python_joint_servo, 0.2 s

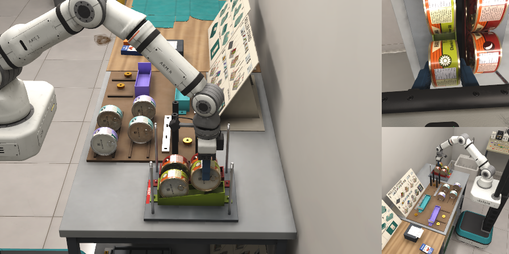R joints 19 51 80 0 49 -19, 662 -212 119, 0 0 -100, 0 100 0, 43. Torso joints 610. Base. Camera 616 -1439 1044, 0 84 -54, 100 0 1
arm.servo_j([0.338, 0.882, 1.397, 0.000, 0.863, -0.334])
arm.gripper.move(0.043)
torso.move(0.610)
base.move(0.000, 0.000, 0.000)

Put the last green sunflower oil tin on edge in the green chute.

arm.servo_j([0.337, 0.883, 1.398, 0.000, 0.862, -0.332])
arm.gripper.move(0.036)
